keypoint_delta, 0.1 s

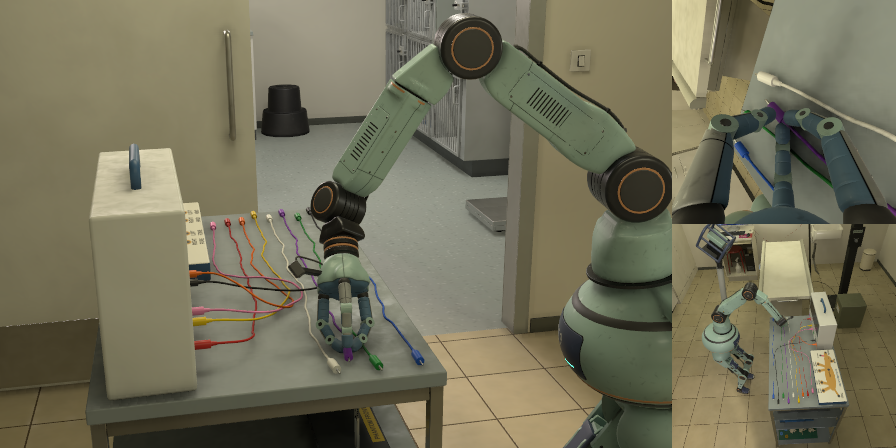R 8 606 1273, 4 72 -70, -3 70 72, 10, tips 0 -19 147, 9 3 146, -9 3 146. Base. Camera 621, 0 30 95, 100 1 0

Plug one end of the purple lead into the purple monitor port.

R501481505496504504498491489t500500500i492500497m507500497 B500500500
